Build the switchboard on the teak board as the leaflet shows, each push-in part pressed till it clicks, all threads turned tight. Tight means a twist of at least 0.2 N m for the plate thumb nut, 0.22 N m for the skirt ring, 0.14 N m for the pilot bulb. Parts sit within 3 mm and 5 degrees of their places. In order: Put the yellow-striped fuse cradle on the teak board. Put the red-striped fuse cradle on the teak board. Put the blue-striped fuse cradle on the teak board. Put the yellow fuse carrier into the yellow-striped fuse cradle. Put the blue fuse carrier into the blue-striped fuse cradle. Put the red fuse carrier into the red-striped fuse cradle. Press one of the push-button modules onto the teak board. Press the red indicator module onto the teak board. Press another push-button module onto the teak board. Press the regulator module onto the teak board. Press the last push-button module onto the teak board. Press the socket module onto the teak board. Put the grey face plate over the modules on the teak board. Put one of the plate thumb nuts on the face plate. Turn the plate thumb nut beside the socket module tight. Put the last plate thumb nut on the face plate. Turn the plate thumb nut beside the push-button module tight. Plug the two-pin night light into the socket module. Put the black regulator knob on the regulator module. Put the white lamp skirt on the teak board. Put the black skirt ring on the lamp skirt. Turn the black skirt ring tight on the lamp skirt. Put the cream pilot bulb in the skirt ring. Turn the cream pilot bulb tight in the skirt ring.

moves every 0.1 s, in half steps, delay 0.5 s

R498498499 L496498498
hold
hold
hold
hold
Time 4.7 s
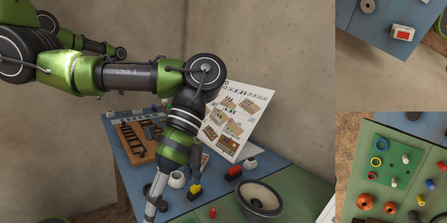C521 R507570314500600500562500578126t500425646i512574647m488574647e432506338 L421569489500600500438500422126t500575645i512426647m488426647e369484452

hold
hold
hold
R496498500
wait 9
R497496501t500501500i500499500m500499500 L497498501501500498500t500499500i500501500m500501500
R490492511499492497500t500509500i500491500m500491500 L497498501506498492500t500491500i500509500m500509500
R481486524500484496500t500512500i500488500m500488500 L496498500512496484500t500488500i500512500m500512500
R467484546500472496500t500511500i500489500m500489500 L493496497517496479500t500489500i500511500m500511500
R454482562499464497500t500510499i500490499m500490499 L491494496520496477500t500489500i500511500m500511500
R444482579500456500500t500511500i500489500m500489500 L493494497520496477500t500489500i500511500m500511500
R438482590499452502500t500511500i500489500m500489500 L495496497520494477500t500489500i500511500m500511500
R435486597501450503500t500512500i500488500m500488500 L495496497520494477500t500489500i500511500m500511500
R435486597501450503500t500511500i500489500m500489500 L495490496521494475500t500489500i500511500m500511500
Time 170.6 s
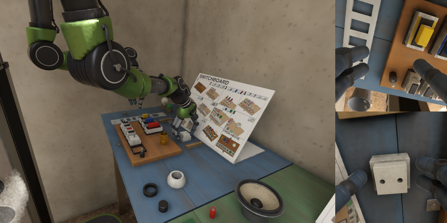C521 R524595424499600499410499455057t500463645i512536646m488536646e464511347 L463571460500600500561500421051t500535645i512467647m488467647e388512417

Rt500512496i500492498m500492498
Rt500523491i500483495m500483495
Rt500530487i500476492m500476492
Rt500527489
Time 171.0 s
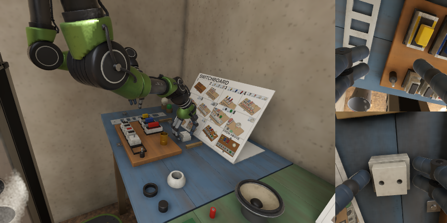C521 R524595424500600500410499456044t500469645i512530646m488530646e464511347 L463571460500600500561500421051t500535645i512467647m488467647e387512417

Rt500527489i500475492m500475492
hold
hold
R498486499
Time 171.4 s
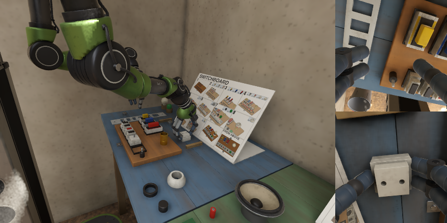C521 R524595424500600499410499456038t500473644i512529646m488529646e464511347 L463571460500600500561500421051t500535645i512467647m488467647e387512417

R498468499
R492444494
R482426487
R460416472
R439414457
R415428441499500502500
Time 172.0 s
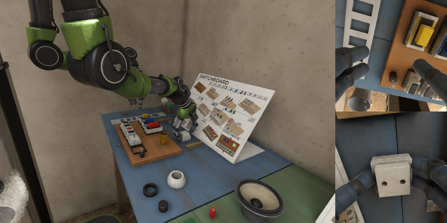C521 R524594424500600500410499455038t500474644i512529646m488529646e464511347 L463571460500600500561500421051t500535645i512467647m488467647e387512417

R402444432
R392462425498500504500
R388476423
R387488421
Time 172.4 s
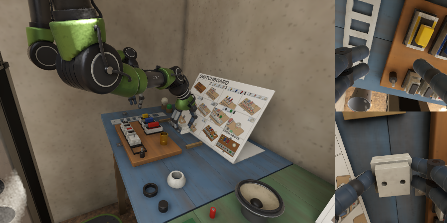C521 R521583421500600500410500456038t500474644i512529646m488529646e461512342 L463571460500600499561500421051t500535645i512467647m488467647e387512417

R387500421496500503500t500526490i500474492
R389514422
R395528427
R413548440
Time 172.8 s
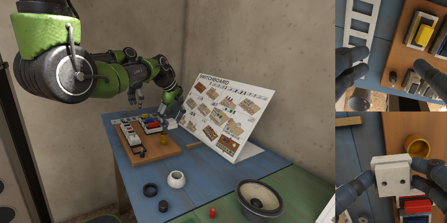C521 R505574411499600500410499456038t500474644i512529646m488529646e453513328 L463571460500600500561500421051t500535645i512467647m488467647e388512417

R435562455
R462562473
R480552486
R492532494
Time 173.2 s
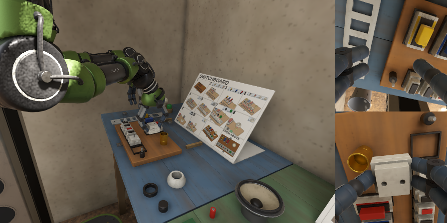C521 R487574399499600498410498456038t500474644i512528646m488528646e448510311 L463571460500600500561500421051t500535645i512467647m488467647e388512417

R496516498
hold
hold
hold
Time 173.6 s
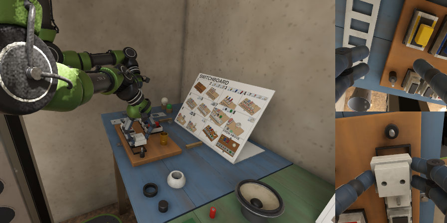C521 R477583392498600498410498456038t500474644i512528646m488528646e450508302 L463571460500600500561500421051t500535645i512467647m488467647e388512417

hold
R498500499499500502500
R498502499498498504500
R498506499
R498508499
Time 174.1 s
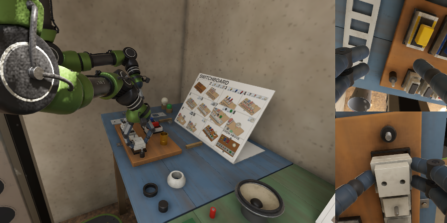C521 R477586392498600498410497456038t500474644i512528646m488528646e450508302 L463571460500600500561500421051t500535645i512467647m488467647e388512417

R498510499
R498512499
R498514499
R498514499
R499516497
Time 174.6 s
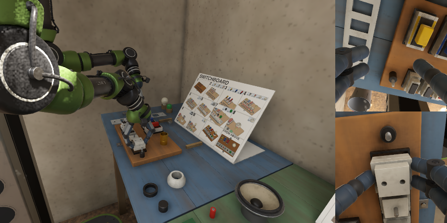C521 R477587392496600497411496455038t500474644i512528646m488528646e450508303 L463571460500600500561500421051t500535645i512467647m488467647e388512417

R499518497
R499520497t500525491i500474491m500474491
R499522497
hold
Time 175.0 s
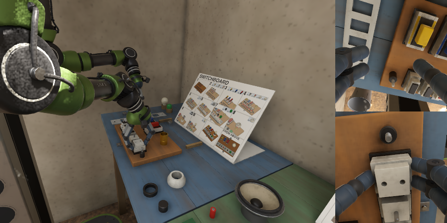C521 R477589392496600497411495455038t500474644i512528646m488528646e450508303 L463571460500600500561500421051t500535645i512467647m488467647e388512417

hold
Rt500528489i500477493m500477493
hold
hold
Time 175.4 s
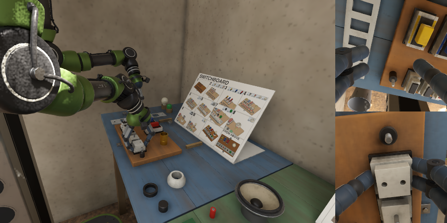C521 R476590392496600497411496455037t500474644i512528646m488528646e450509304 L463571460500600500561500421051t500535645i512467647m488467647e388512417

Lt500502501i500498501m500498501
Lt500512503i500488503m500488503
Lt500525503i500478503m500474503
Lt500532500i500467500m500469500
Lt500529497i500470497m500471497
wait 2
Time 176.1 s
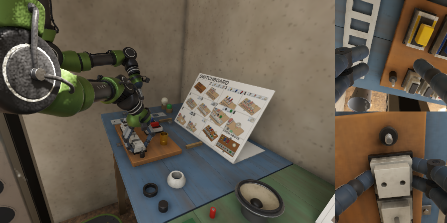C521 R477591392496600497411496455037t500474644i512528646m488528645e450509304 L463571460500600500561500421053t500536646i512466647m488466647e388512417

hold
hold
R499508497
R499502497t500521493i500482496m500482496
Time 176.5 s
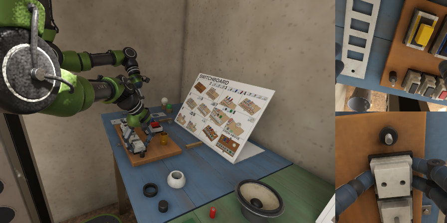C521 R477591392496600497411496455037t500474644i512528646m488528645e450509304 L463571460500600500561500421121t500570647i512431648m488432648e388512417

Rt500507498i500494499m500494499
R499502497t500499500i500501500m500501500
Rt500498500i500502500m500502500
Rt500497500i500503500m500503500
Rt500497500i500503500m500503500
hold
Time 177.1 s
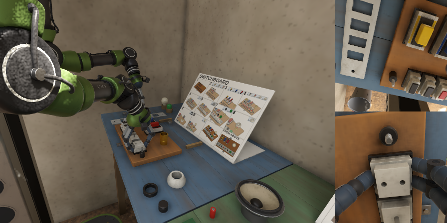C521 R477590392496600497411495455038t500474644i512529646m488529646e450509304 L463571460500600500561500421126t500575645i512427647m488427647e388512417

Rt500498500i500501500m500501500
R498498499t500499500 L498498499500502500500t500496500i500504500m500504500
R500486500 L499490502500512500500t500488500i500512500m500511500
R500472500t500498501i500501500 L498482504501526498500t500488500m500511500
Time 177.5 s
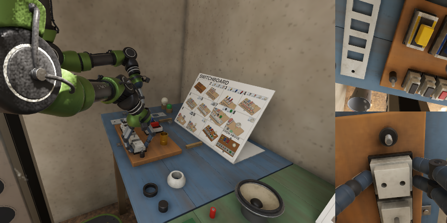C521 R477591391496600497411495455045t500470644i512532646m488532646e450509304 L463571460500600500561500421126t500575645i512427647m488427647e388512417

R500458500t500497501m500501500 L498478508504544497500t500489499i500510499m500510499
R503452499t500502502i500496501m500497501 L499482511507558495500t500489499i500510499m500510499
R519448494m500496501 L497490514517564488500t500488500i500511500m500511500
R545448486501500498500t500504500 L497496514528566480500t500487500i500512500m500512500
R578452478502500496500t500505500i500495500m500495500 L496500513536566475500t500487497i500513498m500512498
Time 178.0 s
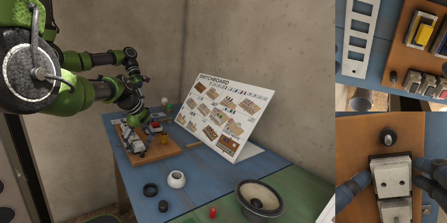C521 R477590391496600497411495455047t500468644i512533646m488533646e450509304 L463571460500600500559500419116t500567646i512435647m488434647e388512418

R602464469503500495500t500503499i500497499m500498499 L495502511542568474500t500488492i500512494m500512494
R611486465503500495500t500511497i500491498m500492498 L495504511544568477500t500488487i500513488m500513488
R603508468503500495500t500503499i500497499m500497499 L495506511545570482500t500495493i500505493m500506493
R574526476503500495500t500509498i500492499m500492499 L497506512543570490500t500496493i500504493m500504493
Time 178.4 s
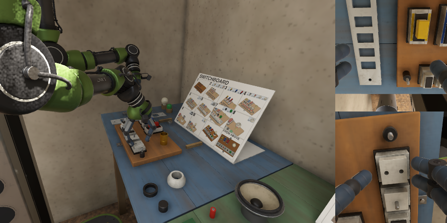C521 R478582391496600497411495455044t500469646i512530647m488530647e449508302 L463568462505600505532503405089t500553645i512447646m488447647e390512420

R546534487t500496502i500502501m500501501 L498506513541572498500t500498500i500501500m500501500
R521528493 L499508511540574500500t500493498i500505499m500505499
L497508510539574501500t500498500i500501500m500501500
L497508510537576507500t500494497i500504498m500504498
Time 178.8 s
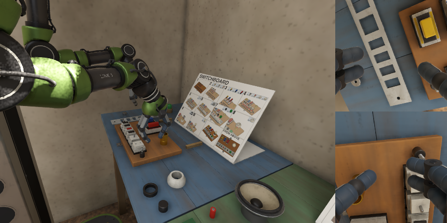C521 R494577387498600499411497455031t500476644i512524646m488525646e441508303 L463569465524595521497523403056t500537636i512464638m488464638e385512416

L497506512534576512500t500492497i500506498m500506498
L498506513529576518500t500503499i500499497m500499497
L498506513524576525500i500497498m500497498
L501508512522576528500
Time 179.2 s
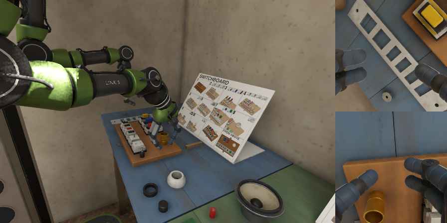C521 R502582384499600499411499455032t500475645i512524646m488524646e438508307 L463570467537588530461544419049t500533633i512467636m488467636e381511413

L501508512520576532500
L501508512517574533500i500499500
R498500499 L502508514515574534500
L502510514510572538500
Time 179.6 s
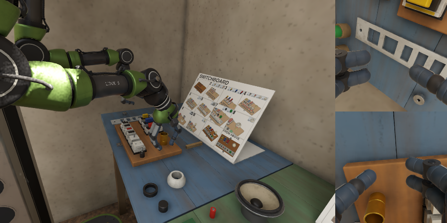C521 R502582384500600500411500455034t500474646i512525647m488525646e438508307 L463571469544585528430553452043t500530631i512470633m488470633e379510413

L502512514506572543500
L504514515500568547500
L505516518494566548500
L505520518492566547500
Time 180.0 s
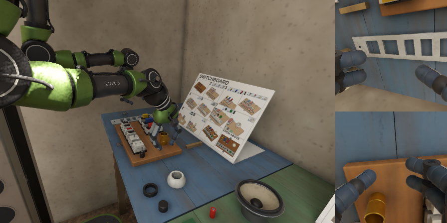C521 R502582384500600499411500455034t500474646i512525647m488525646e438508307 L464572471540590520410542492051t500534632i512467633m488466633e383511417

L502526519492570543500
L500532518495574533500
L498538517497576521500
L500546513499574511500
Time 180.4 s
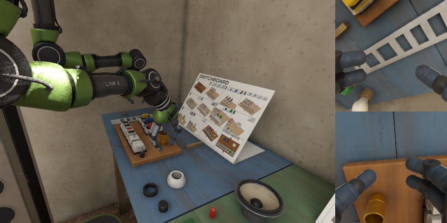C521 R502582384500600499411500455034t500474646i512525647m488525646e438508307 L464575473524597509407520530051t500535632i512467633m488466633e390512421

L499554511501568503500
L498556508502552501500
L497552505501534498500
L499536502501518498500
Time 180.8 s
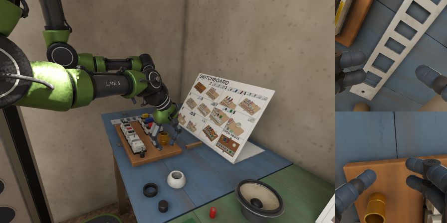C521 R502582384500600499411500455034t500474646i512525647m488525646e438508307 L464579476503600500423502564051t500535632i512467633m488466633e399513426

hold
hold
hold
hold
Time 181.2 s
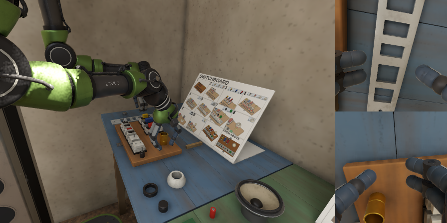C521 R502582384500600499411500455034t500474646i512525647m488525646e438508307 L464588478499600499450500587051t500535632i512467633m488466633e398513426

L496518498
L497536496
L499548497
L501546498
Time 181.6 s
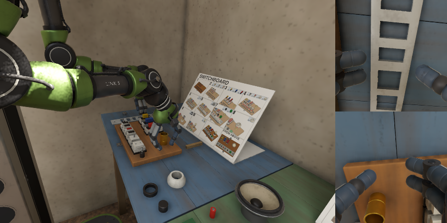C521 R502582384500600499411500455034t500474646i512525647m488525646e438508307 L464591478500600500455500589051t500535632i512467633m488466633e398513426

L500532500
hold
hold
hold
hold
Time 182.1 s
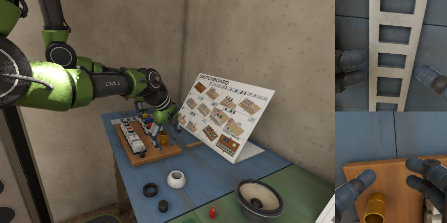C521 R502582384500600499411500455034t500474646i512525647m488525646e438508307 L464596478500600500455500589051t500535632i512467633m488466633e399513426

hold
hold
L499502497
hold
Li500505498m500505498
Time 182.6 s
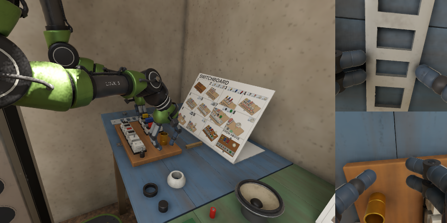C521 R502582384500600499411500455034t500474646i512525647m488525646e438508307 L464600478500600500455500589051t500535632i512467633m488466633e400513427

L498502499
hold
Lt500497499i500499500m500499500
Lt500494498i500500501m500500501
hold
Lt500495498i500503499m500503499
Lt500497498
L498502499
Lt500495499i500504499m500504499
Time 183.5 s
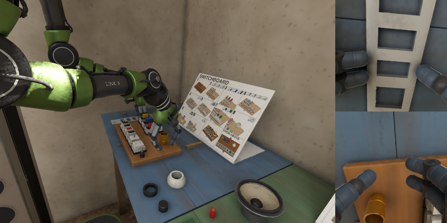C521 R502582384500600500411500455034t500474646i512525647m488525646e438508307 L464600478500600500455500589048t500535631i512469631m488469631e400513427

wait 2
Lt500494498i500505498m500505498
L498502499
hold
Lt500493497i500507498m500507498
hold
Lt500491497
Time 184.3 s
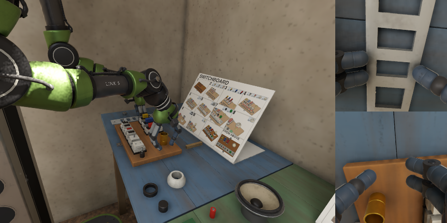C521 R502582384500600499411500455034t500474646i512525647m488525646e438508307 L464600478500600500455500589045t500531629i512469631m488469631e400513427

R500498500 L498498499
R511490505 L498484499
R524482514 L496466498
R546480525 L499436493500504500500
R564484533 L498416486500510500500
R575494539 L501400467500522500500
R576504537 L500400449500534500500
R559512529 L500412436500544500500
R540516519 L499430428500550500500
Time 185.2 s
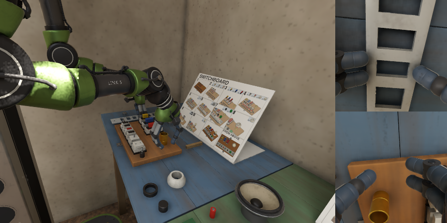C521 R504581385500600499411500455034t500474646i512525647m488525646e438509309 L464597478500600500455500589045t500531629i512469631m488469631e399513427

R520514510 L498448426500552500500
L498462426500552500500
R502502501 L498472426498552499500
L500478427498550499500
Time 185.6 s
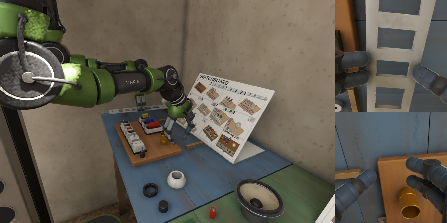C521 R516580391500600499411499455034t500474646i512525647m488525646e443511318 L464582473500600500466500594045t500531629i512469631m488469631e393513423

L500484427498550499500
L500488427500550500500
L498490426500552500500
L498492426500552500500
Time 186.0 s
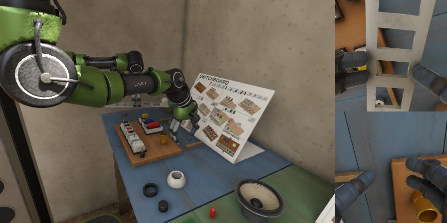C521 R519583393500600499411499455034t500474646i512525647m488525646e446512323 L464574461500600501494499600045t500531629i512469631m488469631e383512421

L498494426498552499500
L498498426498550499500
L501500425498550499500
L500502427498550499500
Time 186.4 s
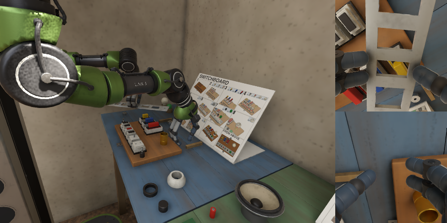C521 R520583393500600499411500455034t500474646i512525647m488525646e447512323 L465571449500600500522500598045t500531629i512469631m488469631e376510422

L500504427498552499500
L500508427498552499500
L498514426498550499500
L500522427500550500500
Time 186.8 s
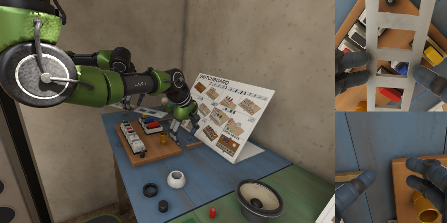C521 R520583393500600499411500455034t500474646i512525647m488525646e447512323 L465570438500600500549500587045t500531629i512469631m488469631e370509426

L499536433500546500500
L500550440498540499500
L499556457498528499500
L499552475
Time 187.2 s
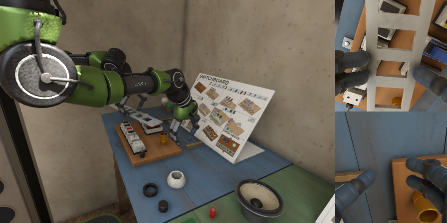C521 R520583393500600499411500455034t500474646i512525647m488525646e447512323 L465571426500600500572500570045t500531629i512469631m488469631e368508430

L498536490
hold
hold
hold
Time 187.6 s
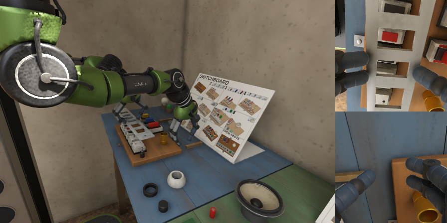C521 R520583393500600499411500455034t500474646i512525647m488525646e447512323 L465578415500600500587500550045t500531629i512469631m488469631e369508434

hold
L496500498500502500500
hold
L495502497502502501500
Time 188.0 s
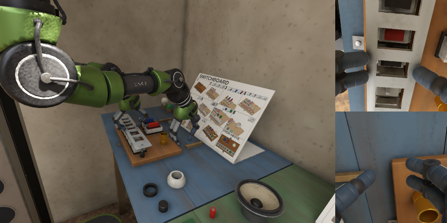C521 R520583393500600499411500455034t500474646i512525647m488525646e447512323 L465583413500600500589500546045t500531629i512469631m488469631e370509435

L496506498
L496510498
L498512499
L498512499
L500512500
L500512500
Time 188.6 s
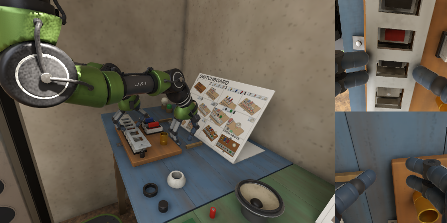C521 R520583393500600499411500455034t500474646i512525647m488525646e447512323 L465584413500600500589500545045t500531629i512469631m488469631e370508435

L500514500
L498514499
L498514499
L498512499
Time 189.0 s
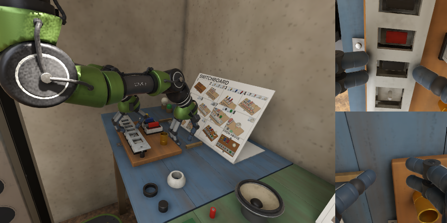C521 R520583393500600499411500455034t500474646i512525647m488525646e447512323 L464586413500600501589500545045t500531629i512469631m488469631e371509435

L498514499
L498512499
hold
hold
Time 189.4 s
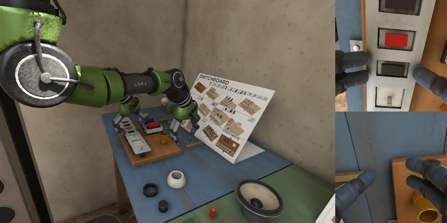C521 R520583393500600499411500455034t500474646i512525647m488525646e447512323 L464588413500600501589500545045t500531629i512469631m488469631e371509435

L500500500
hold
hold
L498500499
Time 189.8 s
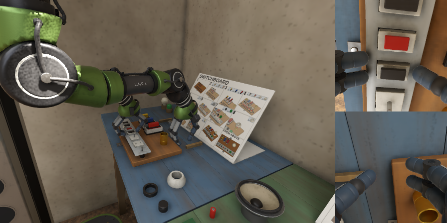C521 R519582393500600499411500455034t500474646i512525647m488525646e447512323 L464590413500600501589500545045t500531629i512469631m488469631e372509434

hold
hold
Li500508498
Lt500496499i500504499m500504499
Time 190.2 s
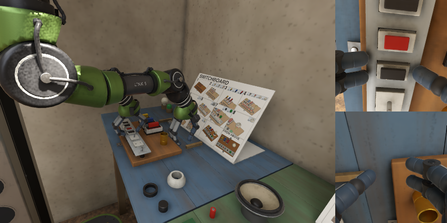C521 R519583393500600499411500455034t500474646i512525647m488525646e447512323 L465590413500600501589500545045t500531629i512469631m488469631e372509434

Lt500501500i500499500m500499500
Lt500502501i500498501m500498501
Lt500503503i500496503m500496503
Lt500505505i500495505m500495505
Lt500507510i500495508m500495508
Lt500507510i500495507m500496507
Lt500509510i500496506m500496506
Lt500507507i500498503m500498503
Lt500502501m500499501
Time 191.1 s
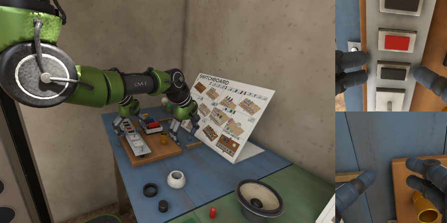C521 R520583393500600499411500455034t500474646i512525647m488525646e447512323 L464590413500600501589500545047t500532630i512467632m488467632e372509434

R496492509500498500500 L499490497t500499498
R494484526500496500500 L498476499t500497497
R489480555500490500500 L495458506500496500500
R486484584500484500500 L488442521500492500500t500499499i500501499m500501499
